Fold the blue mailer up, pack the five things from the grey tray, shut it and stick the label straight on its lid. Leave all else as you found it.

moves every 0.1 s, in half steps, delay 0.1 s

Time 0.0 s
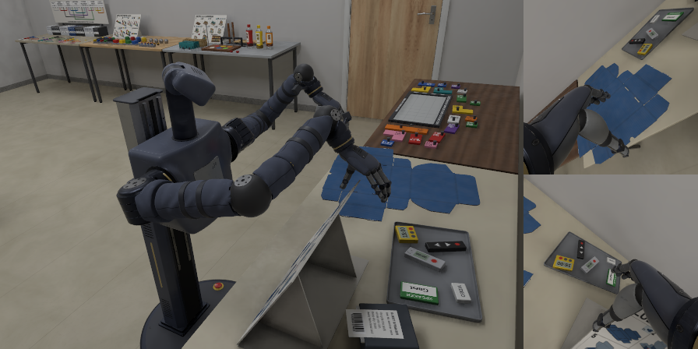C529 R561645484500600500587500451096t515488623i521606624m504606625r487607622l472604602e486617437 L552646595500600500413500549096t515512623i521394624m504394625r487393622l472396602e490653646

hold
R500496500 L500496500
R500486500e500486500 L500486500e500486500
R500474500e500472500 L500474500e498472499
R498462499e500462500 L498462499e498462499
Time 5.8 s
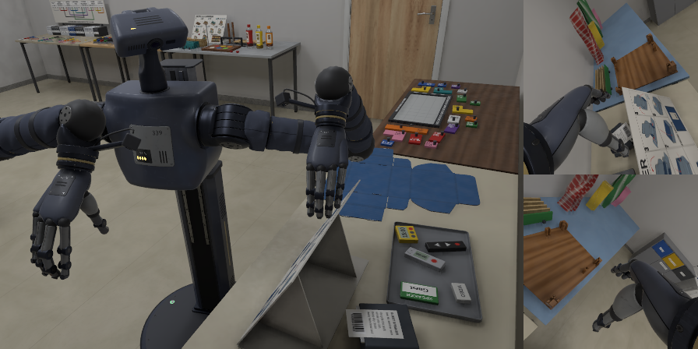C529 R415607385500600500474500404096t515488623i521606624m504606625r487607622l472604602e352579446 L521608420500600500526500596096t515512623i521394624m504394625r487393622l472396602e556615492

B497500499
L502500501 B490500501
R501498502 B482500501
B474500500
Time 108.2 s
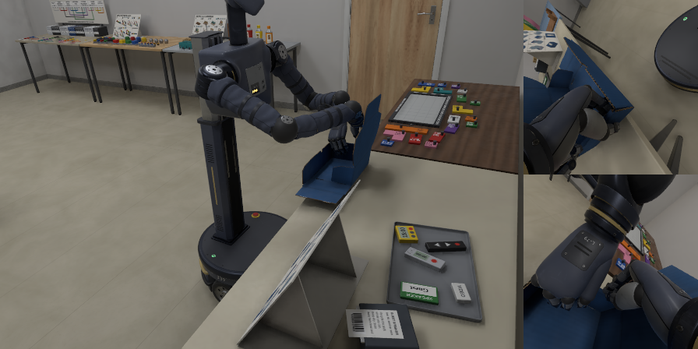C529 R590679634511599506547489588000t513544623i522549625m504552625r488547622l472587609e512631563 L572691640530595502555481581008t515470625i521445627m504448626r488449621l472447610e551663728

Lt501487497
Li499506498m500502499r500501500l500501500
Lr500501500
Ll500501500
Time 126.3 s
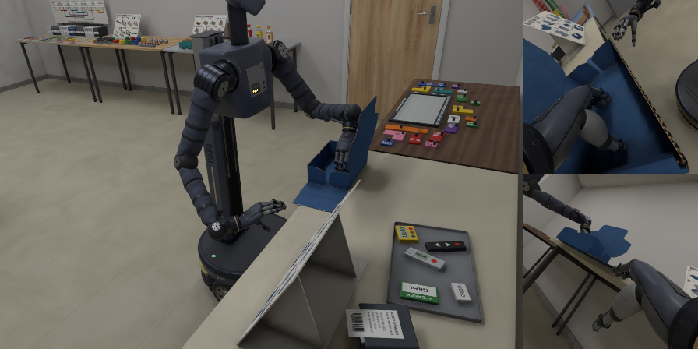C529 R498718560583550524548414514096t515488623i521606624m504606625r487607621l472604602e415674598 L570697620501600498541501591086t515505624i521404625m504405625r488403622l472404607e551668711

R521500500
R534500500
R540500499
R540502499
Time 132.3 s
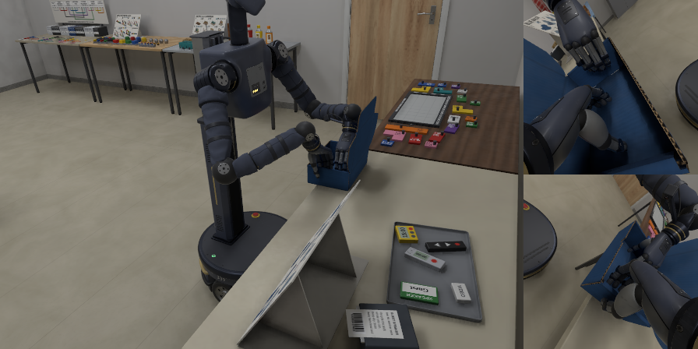C529 R544690590514597481544511589028t516528623i521571625m504572625r488569621l472571609e458663554 L570697620501600498541501591086t515505624i521404625m504405625r488403622l472404607e551668711

R495514494493498502500t500507499i500494499r500497500
R495514494491500503500t501507499i500493499m500497500r500497500l500497500
R494514492491500503500t501508498i500491498m500497500
R495512490t501508498i501490498m500496500
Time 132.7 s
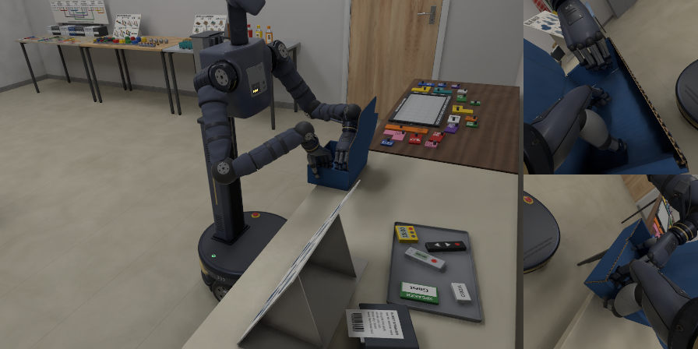C529 R543691589514596476543516589021t515533623i520570625m504569624r488566621l472568609e458663554 L570697620501600498541501591086t515505624i521404625m504404625r488403622l472404607e551668710

R495508490t502509497i501489498m500495499
Rt502510497i501488498
Ri500488497
Rt502511497i500487497m500494498
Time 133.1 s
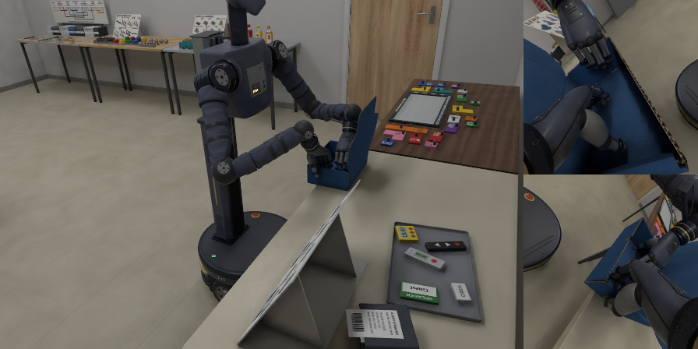C529 R543690589514596474543517589019t515535623i520569625m504568625r488565621l472566609e458662554 L570697620501600498541501591086t515504624i521404625m504404625r488403622l472404607e551668710

Rt502511496
Rt502512496i500486497m501493498
Rt502513495
Rt502514495i500485496m501493497
Rt502515494i500484496m500492497
Rt502516494
R496508493t502517493i501483495
Rt502518493m501491497
R496508493502498501500i501482495
R497506491507498498500t503520492m501490496
R495504490511500497500i500481494
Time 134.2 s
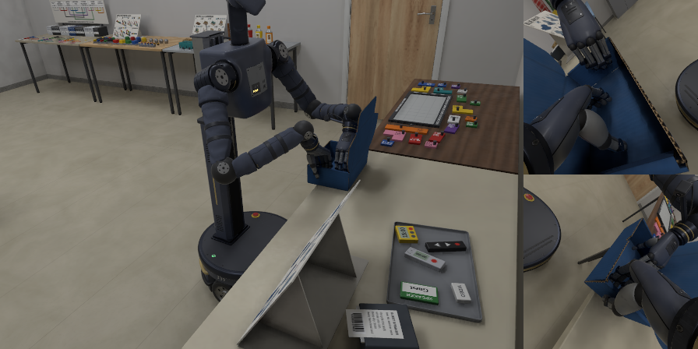C529 R543690589515596476543516589019t515535622i521569625m504568625r488565621l472566609e457662554 L570697620501600498541501591086t515504624i521404625m504404625r488403622l472404607e551668710

R494504492512500495500
R496504493509500497500m500490496r500496499
hold
R499504496494498505500t502520492i499478494m500488496r500495499
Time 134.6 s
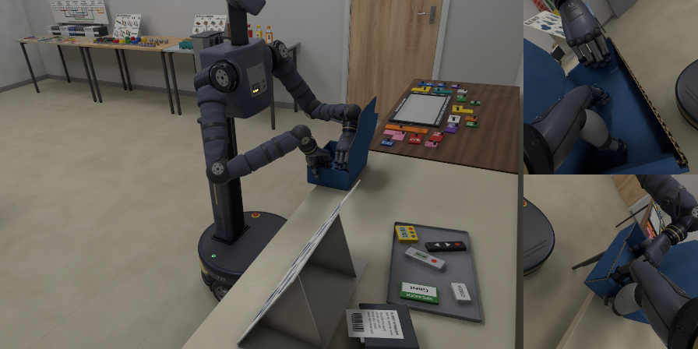C529 R542690589519597484544506590016t515537622i521569625m504567624r487564621l472566609e453663553 L570697620501600498541501591086t515505624i521404625m505404625r488403622l472404607e551668710

R499504498489498507500l500497500
R500504500487500509500
R500506500486500511500t503521491i500480493m500490496r501497499l501496500
R500506500486500511500
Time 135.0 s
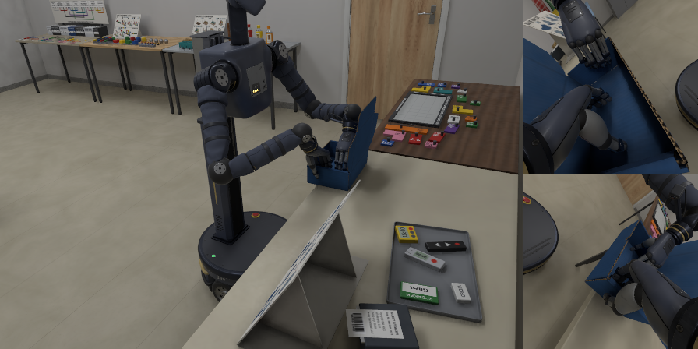C529 R542691588516596478543514589010t515538622i520564625m504563623r487561621l472564609e456662553 L570697620501600498541501591086t515505624i521404625m504404625r488403622l472404607e551668710

R500506500487500509500
R502506501495498503500t503520491i499486495m501496500r500499500l500498500
R501508498504498499500
R501508498507500498500t503521491m500496500
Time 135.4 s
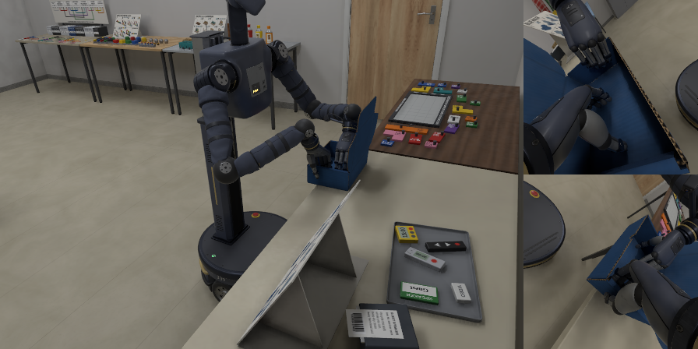C529 R542691588512595470542522588005t515540622i521560624m504559622r488559620l473562609e459662553 L570697620501600498541501591086t515505624i521404625m504405625r488403622l472404607e551668710

R501508498i500485495m500494499r500499500l500499500
hold
hold
Rt504522490i500484494m500493497r500499500l500498500
R501510498t503517494i500488496m500495498
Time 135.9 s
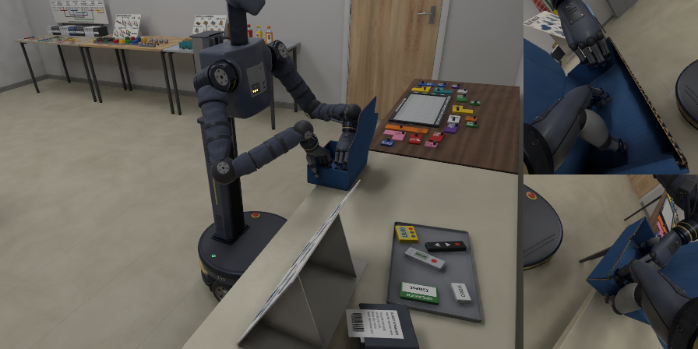C529 R542691588514595473543519588004t515540622i520560624m504558623r488558620l472559609e458662553 L570697620501600498541501591086t515505624i521404625m504405625r488403622l472404607e551668711

Rt503513496i500490497
Rt503511497i500492498m500497499
Rt502509497r500501500
Rt502508498i500493498
Rt502507498i500494498m501498499 L503526505t500495501i500504500m500502501r500508500l500506502
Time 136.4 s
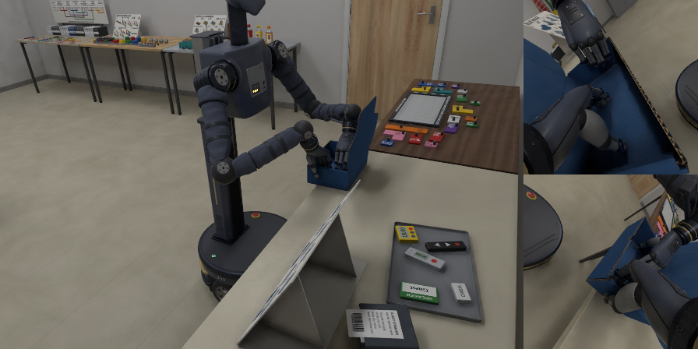C529 R542691588514595473543519588005t515539623i521560625m504558623r488558620l472558609e458662553 L570697620501600498541501591086t515505624i521404625m504405625r488403622l472404607e551668711

Rr500501501 L503504505t500485502i500509501m500504501
Rt501506498 L503474505t501472501i500514501m500508501
Ri500496499 L504446501t502462497i500518500m500512500
R499508498 L503430497t502470495i500516499m500510499r500503500l499499499
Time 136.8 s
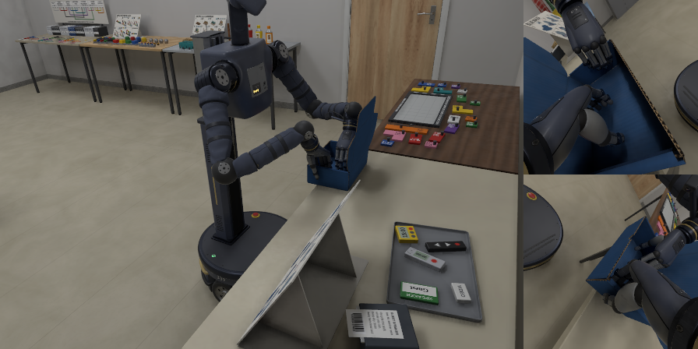C529 R542691588513595473542519589006t516538623i521559624m505558623r488559621l472558609e458662553 L571694620500600499541501591057t516485626i521416626m504410626r488411622l473413610e552667711

L501428496t499502499i500499499m500501500r500501500l499501500e520486481
Rr500499500 L502432492t498504501i500502499m500505500r500504500l499500499
L499442477498502499500i500505500r500505500l499499499
L493452460498504499500t500500501i500505500l499497498
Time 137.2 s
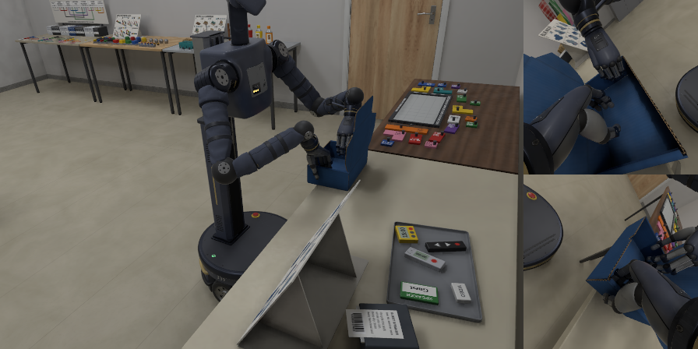C529 R542691588513595473542519588006t516538623i521559625m505558623r488559621l472558609e458662553 L571677618500600498541502591036t515473624i521426625m504419625r488415622l473417611e558663705

L489468445498504499500t500499500i500504500m500505500r500505500l499497498
L488484436496504499500t500498500i500505500m500505500r500505500l499496498
L487492438494506498500r500505500l499492498
L493496462t500498500i500505500m500505500r500505500
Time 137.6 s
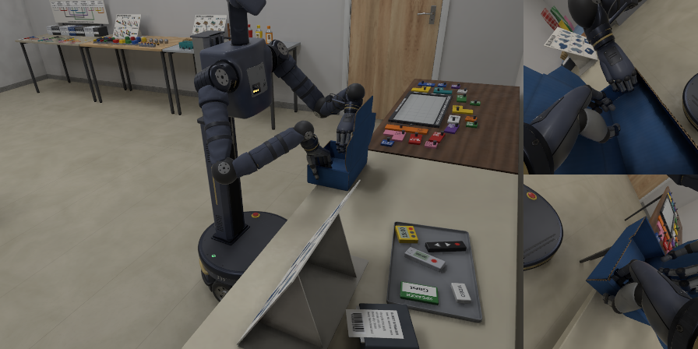C529 R542691588513595473542519588006t516538623i521559625m505558623r488558621l472558609e458662553 L568672605501600495545504589028t515471624i521432625m504424625r488421622l473416611e560661694

Lt500498500i500505500m500504500r500505500
Lt500498500i500505500m500504500r500505500
R500500500500500500500 L500500500t500498500i500505500m500504500r500506500
Lt500498500i500505500m500504500r500506500
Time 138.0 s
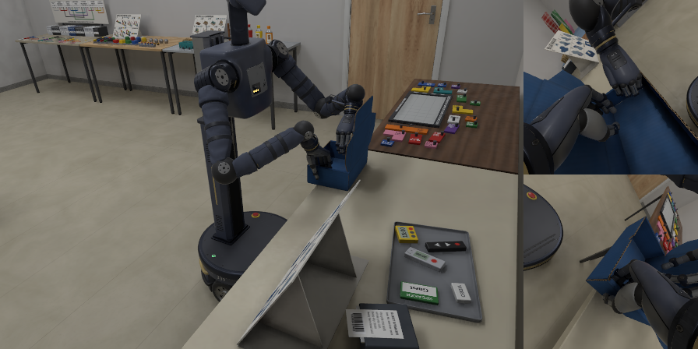C529 R542691589513595473543519588006t516538623i521559625m505558623r488558621l472558609e458662553 L568672604501600495545504589021t515469624i521438625m504429625r488428622l472410609e560661692

Lt500498500i500505500m500504500r500506500
Lt500498500i500505500m500504500r500506500
Lt500503500i500505500m500504500r500506500
Li500505500m500504500r500506500
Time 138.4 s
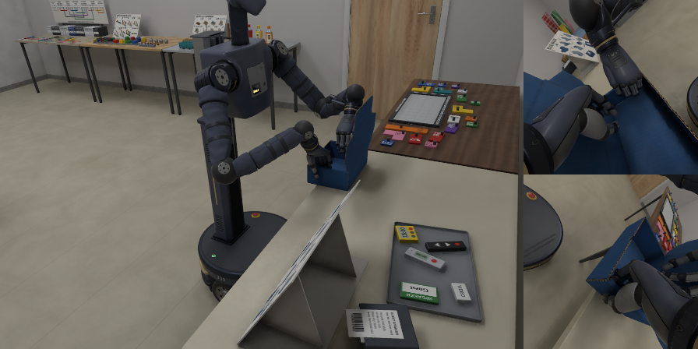C529 R542691589513595473543519588006t516538623i521559625m505558623r488558621l472558609e458662553 L568672604501600494545505589014t515468624i521444626m504435625r488435622l472410609e560661692

R500504500t501516494i500491497m500495498r500498499 L492498472498502499500i500506500m500504500r500506500
R498506499501500502500t503526488i499486495m500492497r500497499 L478492429496506499500m500504500r500506500e509480448
R497506497t503527488 L470496412496508499500t500501500m500504500r500506500e523466444
Ri499486495l500499500 L471506422m500504500r500506500e521468456
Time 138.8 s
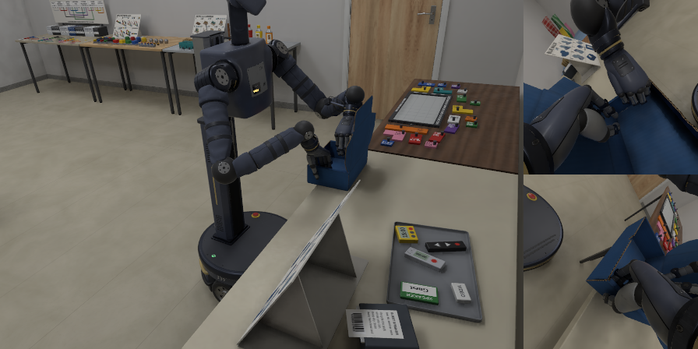C529 R542691589513596474542519589004t516539623i521559625m504557623r488557621l472558609e458662553 L565671594501600493548506588012t515471624i521449626m504439625r488442622l472410609e561659687

Rm500492497r500498500 L471514435m500505500r500506499e504482459
Ri500485494m500492496 L470516439m500505500
Rr500498499 L478514456m500505500
L491506481m500505500r500501500
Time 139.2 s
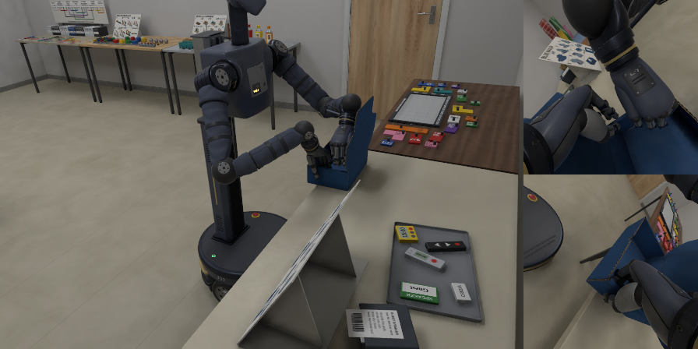C529 R542691588513596474542519589004t516539623i521559625m504557623r488556621l472557609e458662553 L558673580501600492549506587009t515471624i521450626m504445625r488448621l472410609e562654677

L499502498t500496499i500502499m500500499
Lt502483495i499509496m500503498
Lt500496500i500499500m500502500l501503500
Lt500500501l501504500
